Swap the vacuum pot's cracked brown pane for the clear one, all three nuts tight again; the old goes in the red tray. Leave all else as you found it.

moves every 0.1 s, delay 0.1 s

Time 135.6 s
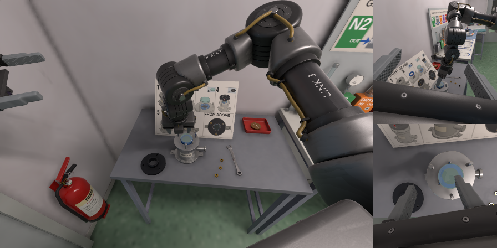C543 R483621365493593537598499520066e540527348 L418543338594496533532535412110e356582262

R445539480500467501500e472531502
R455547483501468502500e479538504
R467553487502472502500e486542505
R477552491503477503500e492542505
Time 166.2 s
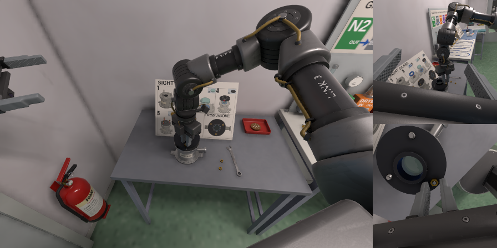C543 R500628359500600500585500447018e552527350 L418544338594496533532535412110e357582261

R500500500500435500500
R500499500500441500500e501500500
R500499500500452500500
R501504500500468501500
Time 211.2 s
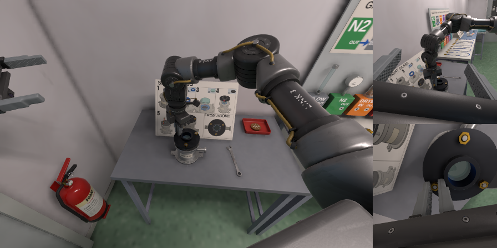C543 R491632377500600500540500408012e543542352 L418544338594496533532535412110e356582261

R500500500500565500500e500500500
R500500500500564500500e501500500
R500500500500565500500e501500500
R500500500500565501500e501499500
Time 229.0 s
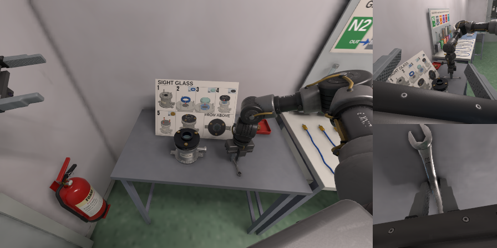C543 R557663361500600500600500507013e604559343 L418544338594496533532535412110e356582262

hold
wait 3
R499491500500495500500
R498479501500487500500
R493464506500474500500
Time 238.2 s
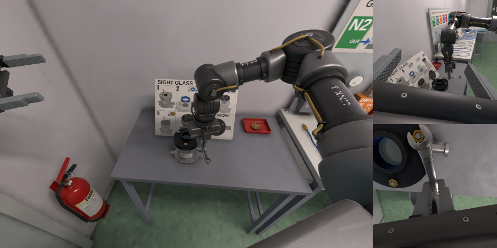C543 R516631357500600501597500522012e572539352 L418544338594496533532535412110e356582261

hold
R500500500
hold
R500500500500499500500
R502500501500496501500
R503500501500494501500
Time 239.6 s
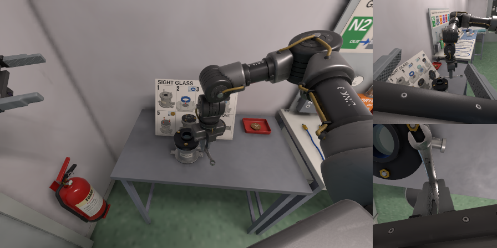C543 R520631353499600501596500529012e576539351 L418544338594496533532535412110e356582262

R502487498499499500500e502483496
R499477496500494500500e499473494
R495469486500480500500e496468492
R492474476500469500500e493475494
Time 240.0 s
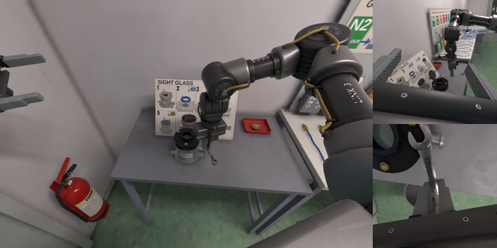C543 R520625352499600500594501535012e576531349 L418544338594496533532535412110e356582261

R492494476500468500500
R493514481500476500500
R496523490499487500500
R499522497
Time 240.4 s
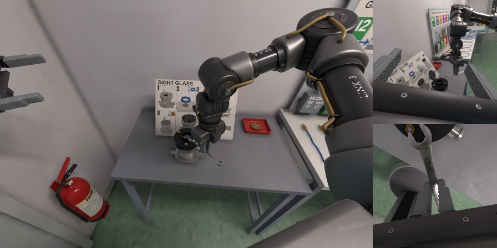C543 R517625344499600500574500567012e572531350 L418544338594496533532535412110e357582262

R500518500500499500500
R501513500
R500506500
hold
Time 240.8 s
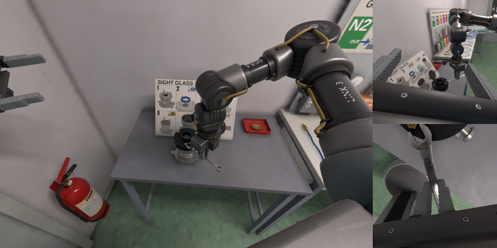C543 R517631343499600500573500569012e571535351 L418544338594496533532535412110e356582262

hold
hold
hold
R500499500500501500500
R499499500
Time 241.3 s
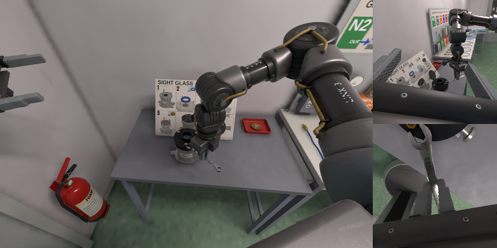C543 R517631343499600500573500568012e571535351 L418544338594496533532535412110e356582262

R497499501
R496499502
R496499503
R496500503
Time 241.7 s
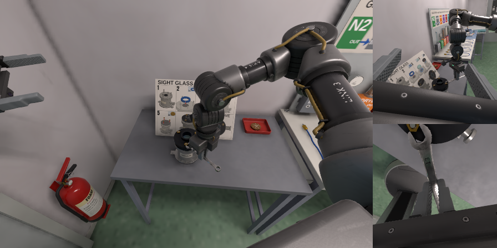C543 R515631344499600500573500568012e570535352 L418544338594496533532535412110e356582262

R496500503
R496500503
R496499503
R496500503
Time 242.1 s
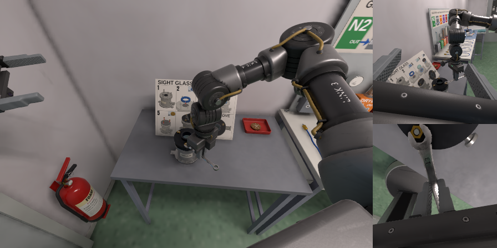C543 R514631345499600500573501568012e569535352 L418544338594496533532535412110e356582262

hold
hold
hold
R496499496500509500500
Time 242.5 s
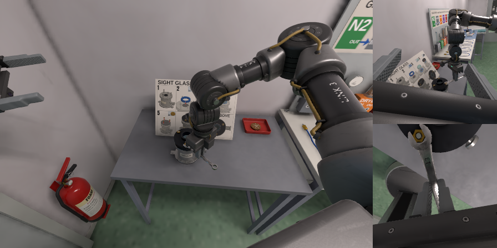C543 R513631346499600500574501568012e568536352 L418544338594496533532535412110e356582262

R492499493500517499500
R489499492500522499500
R488500493500522500500e486498500
R487500494500522501500
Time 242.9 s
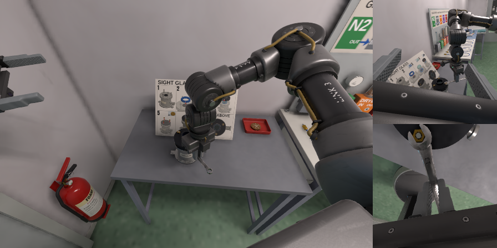C543 R509631343501600500588499547012e563536352 L418544338594496533532535412110e357582262

R487500495500522501500
R486500496500522501500
R486500497500522501500
R486500498500522501500
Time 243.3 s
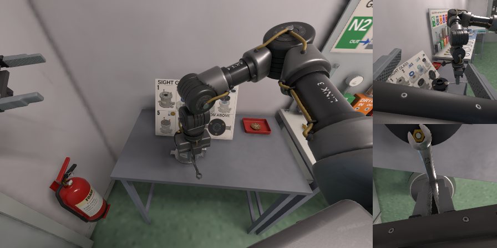C543 R504631341500600500598500521012e558536352 L418543338594496533532535412110e356582262

R485500499500523501500
R485500500500523500500
R485500501500523500500
R485500502500523501500
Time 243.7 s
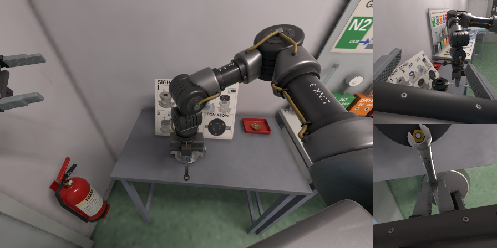C543 R499631340500600500600500491012e553537353 L418543338594496533532535412110e356582262

R485499503500523501500
R485499504500523501500
R486499506500523501500e488499498
R486500507500523500500e488497498
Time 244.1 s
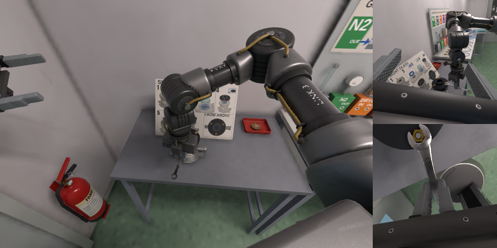C543 R493631341500600500593500463012e548538352 L418544338594496533532535412110e356582262

R486500508500524500500e486492496
R486500509501524500500e488493497
R488500510501523501500e491497498
R491500508501518501500
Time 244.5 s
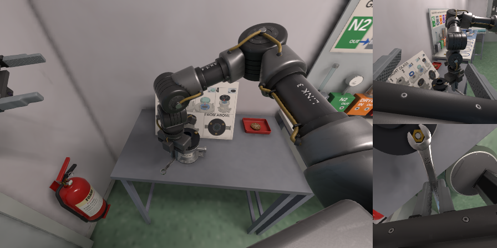C543 R489631344501600500578499438012e543536351 L418544338594496533532535412110e356582262

R494500506501512501500
R496500505501508501500
R497500505501507501500
R496500505501508501500
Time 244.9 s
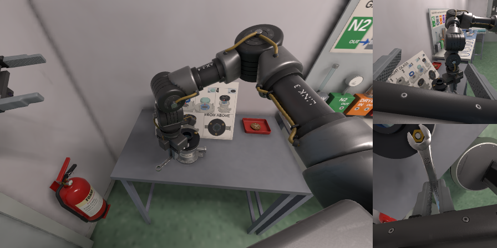C543 R487631345500600500572500431012e542537351 L418544338594496533532535412110e356582262

R496500505501508501500
R497500505501507501500
R497500505501507501500
R497500505501507500500
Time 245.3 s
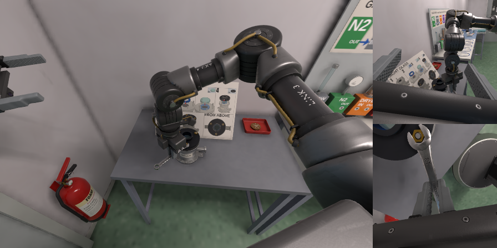C543 R486631346500600500567500426012e541537351 L418544338594496533532535412110e356582262

R497500505501507500500
R497500505500507500500
R497499505500507501500
R497499505501507501500
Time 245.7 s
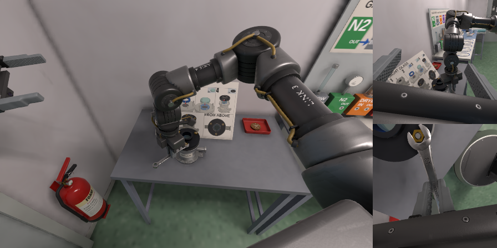C543 R485631347500600500563500423012e541538351 L418544338594496533532535412110e356582262

R497499505501507501500
R497499505501507501500
R498500505501507500500
R498500505501507500500
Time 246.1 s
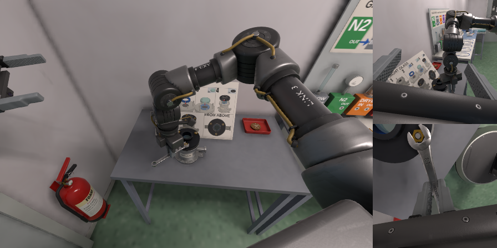C543 R485631347500600500559500420012e540538351 L418544338594496533532535412110e356582262

R498500505501507500500
R498499505501507501500
R498499505501507501500
R497499506501508501500
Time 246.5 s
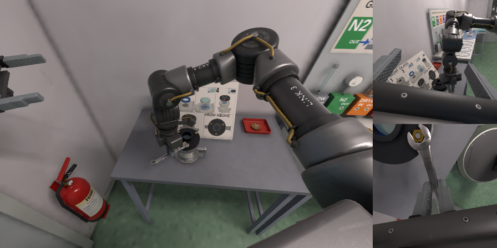C543 R484631348500600500556500417012e540538351 L418544338594496533532535412110e356582262

R500500500500499500500
R501500499
hold
hold
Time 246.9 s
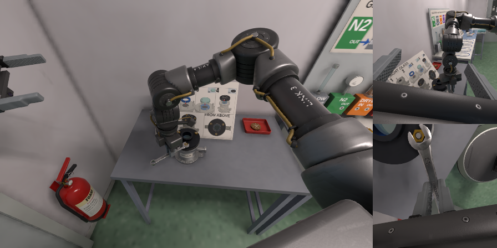C543 R485631347500600500556500417012e540538351 L418544338594496533532535412110e357582261

hold
R502499498500497501500
R503499497500494501500
hold
R501500499
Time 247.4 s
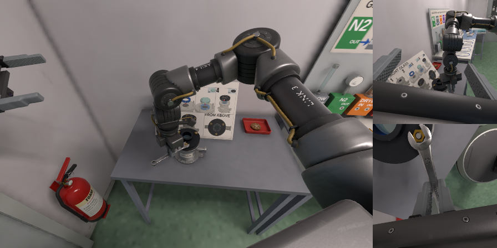C543 R485631347499600500560500420012e542538351 L418544338594496533532535412110e357582262

R498500497
R496500493
R493500491
R493500490
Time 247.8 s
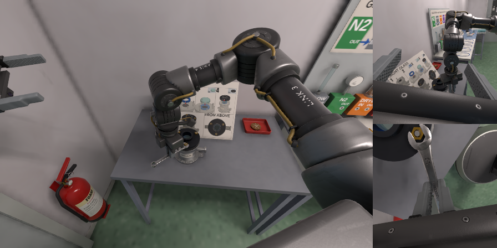C543 R484631345499600500561500421012e540538351 L418544338594496533532535412110e357582261

R494499492
R497498495
R499491498
R500482501500499500500
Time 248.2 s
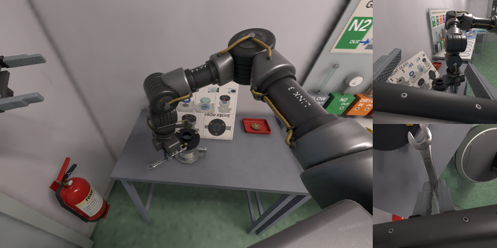C543 R482631343499600500561500420012e538538350 L418544338594496533532535412110e357582262

R497473509500496500500
R494471519500492500500e500474493
R491479533500489500500e494478492
R489492541501487500500e488490494
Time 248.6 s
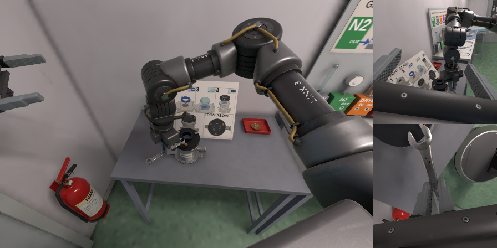C543 R481621348499600500566500425012e538529348 L418544338594496533532535412110e356582262

R491509533501490500500e489506499
R495521518501494500500e491514502
R499525506e495516503
R500520501
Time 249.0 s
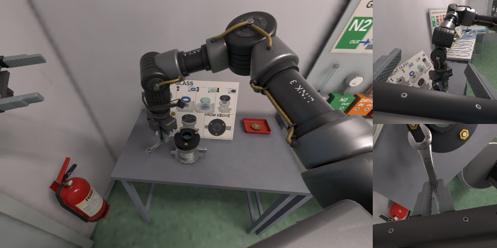C543 R478626358500600500575500434012e534533348 L418544338594496533532535412110e357582261

R500515499
R500511499
R500507500
hold
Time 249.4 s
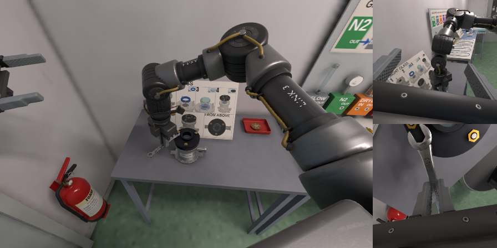C543 R478631359500600500575501434012e533536349 L418544338594496533532535412110e357582262

hold
hold
hold
R500499500
R500498501499501500500
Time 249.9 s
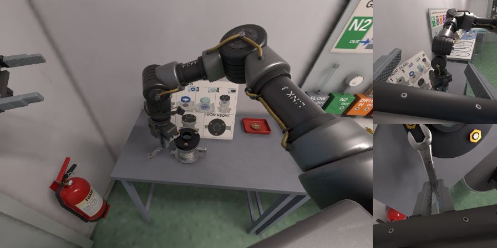C543 R478631359500600500575501434012e533536349 L418544338594496533532535412110e357582262

R501498502
R502499504
R502500504
R503500505
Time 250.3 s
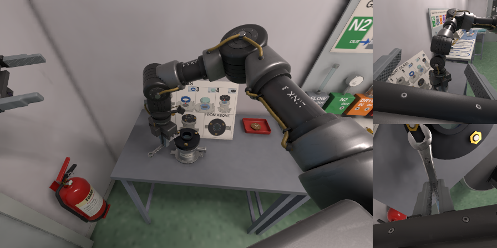C543 R478631360500600500574500433012e534537349 L418544338594496533532535412110e357582262

R503500504
R503499505
R503499504
R502499504
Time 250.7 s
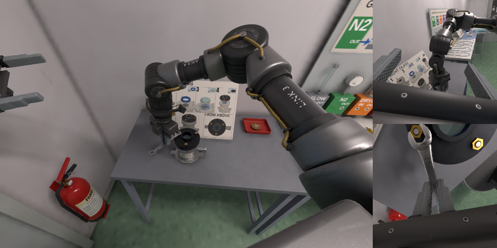C543 R479631362499600499574500433012e534537349 L418544338594496533532535412110e357582262

R502500503
hold
hold
hold
R497500503500508500500
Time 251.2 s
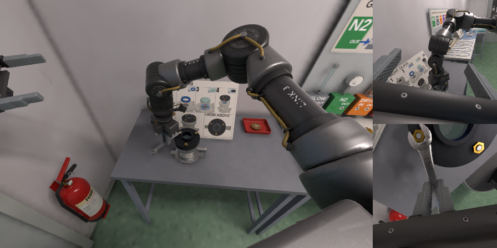C543 R479631362500600500574500433012e535537349 L418544338594496533532535412110e357582262

R493500507500516500500
R491500510500522499500
R490499512500524500500
R491499513500524500500
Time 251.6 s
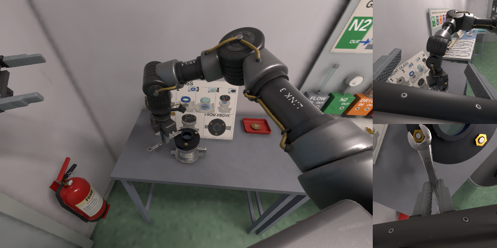C543 R477631365500600499560499420012e531539349 L418544338594496533532535412110e356582262

R492500513501523500500
R495500511501519500500
R497499509501514501500
R498499507501511501500
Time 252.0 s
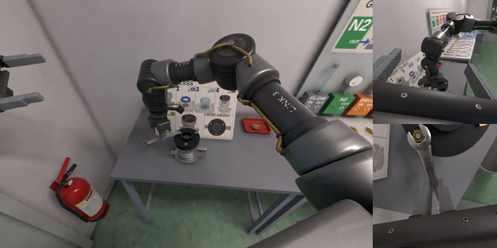C543 R474631369501600499539499408012e528541348 L418544338594496533532535412110e357582262

R498499506501510501500
R498500507501510500500
R501500500500499500500
R501500498
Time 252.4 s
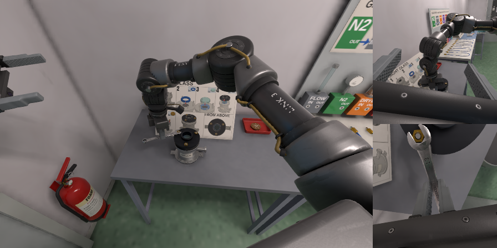C543 R474631370500600499531499405012e527542348 L418544338594496533532535412110e356582262

hold
hold
hold
R501500498501497500500
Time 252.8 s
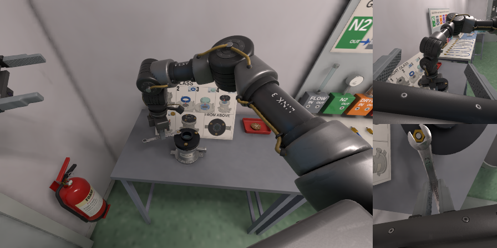C543 R474631370500600499535499406012e528542348 L418544338594496533532535412110e356582262

R502500497501495501500
R502500498501496501500
R500499499
R497500497
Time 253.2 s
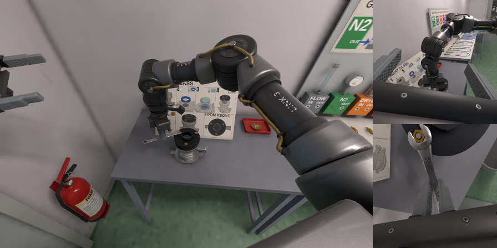C543 R474631369499600500539501408012e529541349 L418544338594496533532535412110e356582262

R494500495
R491500493
R491499493
R493499494
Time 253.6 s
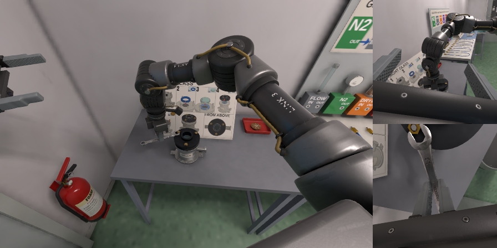C543 R471631366499600500539501408012e527542348 L418544338594496533532535412110e357582262

R496498496
R498489497500499500500
R503479499500498500500
R518473499502494502500
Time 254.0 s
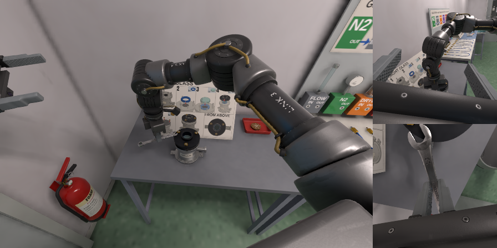C543 R470627365499600501540501409012e527539347 L418544338594496533532535412110e357582261

R535476499505490503500
R552486501510485505500e567480511
R563496501514480506500
R568504501518477505500
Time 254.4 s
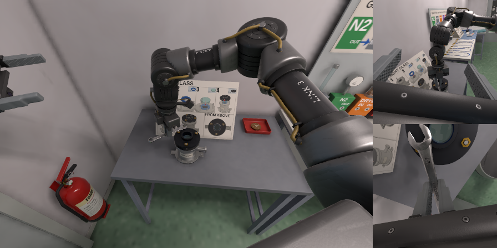C543 R488621366492599513557515419012e551532351 L418544338594496533532535412110e357582262

R567509500520476503500
R565513500518476498500
R566517499515475493500
R565521498508475488500e552513492
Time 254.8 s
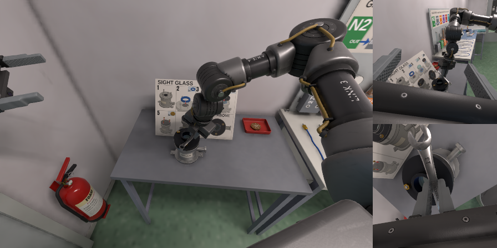C543 R514626366485593532580531448012e579535350 L418544338594496533532535412110e356582262

R566526496501475485500e548514490
R564530494492475484500e545513488
R561534493486476485500e540516488
R558540493483476488500e537524488
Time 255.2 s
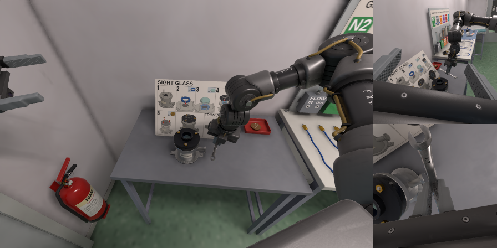C543 R539637364494597522597511477012e596541346 L418544338594496533532535412110e356582262

R551544493483478492500e531533490
R540547494486481495500
R527544497491485498500
R514535498495490499500
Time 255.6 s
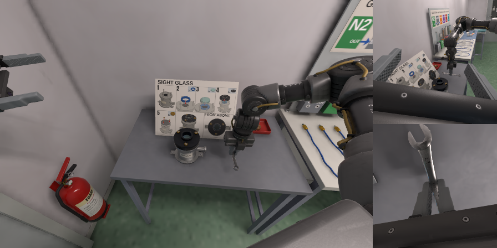C543 R556657361499600501600501504012e604553343 L418543338594496533532535412110e356582261

R505523499498495500500
R500514499500498500500e499514500
R500511500e500514500
R500506500e500509500
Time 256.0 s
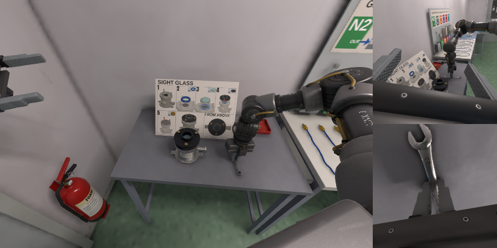C543 R557663361499600500600501507012e605559343 L418543338594496533532535412110e357582262

R500503500500500500518e500504500
hold
hold
R502503500
